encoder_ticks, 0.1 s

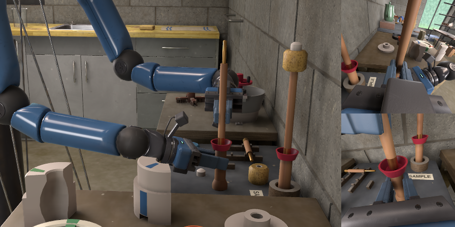R joints -7 1 83 65 -26 110, 615 -56 833, 82 51 -27, 53 -85 0, 25. L joints -6 22 71 79 -73 -84, 613 -50 945, 20 -96 -17, -98 -21 -1, 15. Torso joints 661. Base. Camera 850 -1054 1244, -33 90 -28, 94 35 1
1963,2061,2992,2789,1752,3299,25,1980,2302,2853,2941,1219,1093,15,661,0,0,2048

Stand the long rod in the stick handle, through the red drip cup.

1964,2061,2989,2794,1752,3295,0,1980,2303,2848,2942,1219,1091,26,661,0,0,2048
